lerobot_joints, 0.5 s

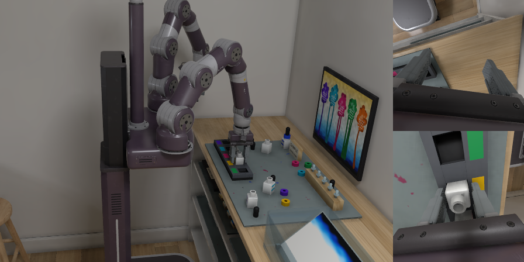R joints -33 35 19 108 0 18 -58, 362 4 53, 0 0 -100, -100 0 0, 46. L joints 45 1 18 124 0 37 -72, 256 387 204, 0 -1 -100, 45 89 -1, 94. Torso joints 703. Base. Camera -152 -1610 898, 18 90 -40, 98 -18 4
{"right_j1.pos": -32.6, "right_j2.pos": 34.5, "right_j3.pos": 19.2, "right_j4.pos": 107.9, "right_j5.pos": 0.0, "right_j6.pos": 18.3, "right_j7.pos": -57.6, "right_grip.pos": 49, "left_j1.pos": 45.3, "left_j2.pos": 1.3, "left_j3.pos": 17.7, "left_j4.pos": 124.1, "left_j5.pos": 0.1, "left_j6.pos": 37.3, "left_j7.pos": -72.5, "left_grip.pos": 100, "t1.pos": 703.0, "forward.pos": 0.0, "left.pos": 0.0, "turn_left.pos": 0.0}

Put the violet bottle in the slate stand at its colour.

{"right_j1.pos": -32.3, "right_j2.pos": 28.8, "right_j3.pos": 17.1, "right_j4.pos": 110.3, "right_j5.pos": -0.1, "right_j6.pos": 23.6, "right_j7.pos": -57.1, "right_grip.pos": 49, "left_j1.pos": 45.3, "left_j2.pos": 1.3, "left_j3.pos": 17.6, "left_j4.pos": 124.1, "left_j5.pos": 0.1, "left_j6.pos": 37.3, "left_j7.pos": -72.4, "left_grip.pos": 100, "t1.pos": 703.0, "forward.pos": 0.1, "left.pos": 0.1, "turn_left.pos": 0.0}
